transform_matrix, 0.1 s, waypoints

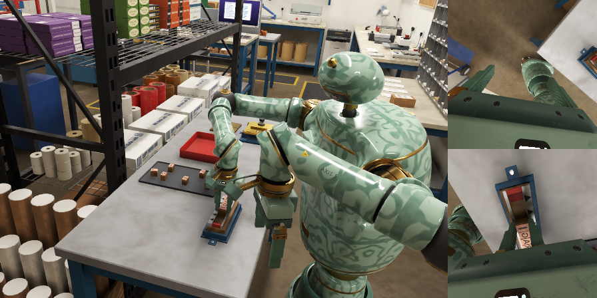R 410 -65 65, 1 0 -100, 91 -42 1, 25. L 383 304 246, 0 0 -100, 0 -100 0, 110. Base. Camera 574 851 721, -15 -89 -44, -99 14 6
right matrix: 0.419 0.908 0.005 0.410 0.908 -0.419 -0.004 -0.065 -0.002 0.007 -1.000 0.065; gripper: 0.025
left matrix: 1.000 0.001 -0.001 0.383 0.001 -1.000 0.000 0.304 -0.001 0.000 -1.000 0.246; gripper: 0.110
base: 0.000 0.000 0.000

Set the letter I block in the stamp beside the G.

right matrix: 0.428 0.904 0.003 0.409 0.904 -0.428 0.004 -0.068 0.005 0.001 -1.000 0.063; gripper: 0.035
